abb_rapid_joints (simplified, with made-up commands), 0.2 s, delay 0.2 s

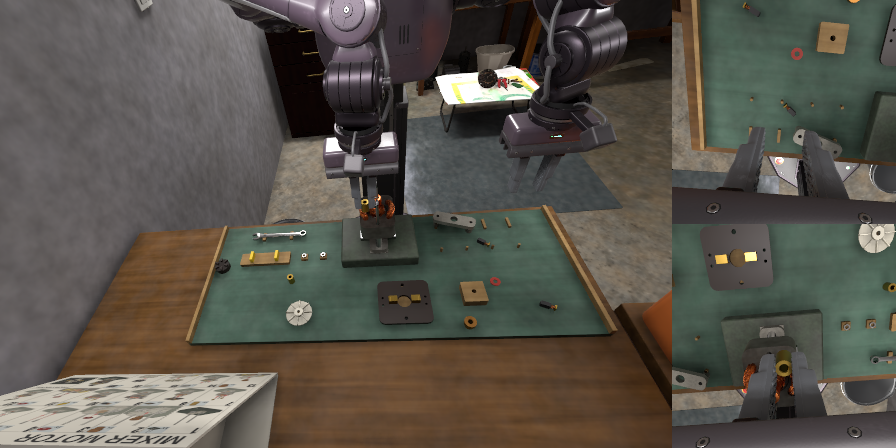R joints 118 18 -114 100 -71 24 -11, 466 -45 225, 0 0 -100, 3 -100 0, 12. L joints 133 44 -132 113 -70 23 -25, 450 225 230, 0 0 -100, 3 -100 0, 30. Torso joints 749. Base. Camera 879 -22 623, -66 -13 -74, -6 99 -13
T_ROB_R: MoveAbsJ [118.2,17.5,-113.8,99.6,-70.9,23.7,-11.3], v10, fine, tool0;
T_ROB_R: g_MoveTo 12.3;
T_ROB_L: MoveAbsJ [132.6,43.9,-131.6,113.5,-69.5,22.8,-25.4], v10, fine, tool0;
T_ROB_L: g_MoveTo 30.2;
Set_torso [749.1];
Set_base [0.0,0.0,0.0];

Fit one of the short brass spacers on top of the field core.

T_ROB_R: MoveAbsJ [120.7,15.6,-113.3,104.6,-68.6,24.9,-4.1], v100, fine, tool0;
T_ROB_R: g_MoveTo 9.7;
T_ROB_L: MoveAbsJ [132.4,43.8,-131.6,113.3,-69.4,22.8,-25.4], v10, fine, tool0;
Set_torso [750.3];
Set_base [-0.2,0.0,0.0];
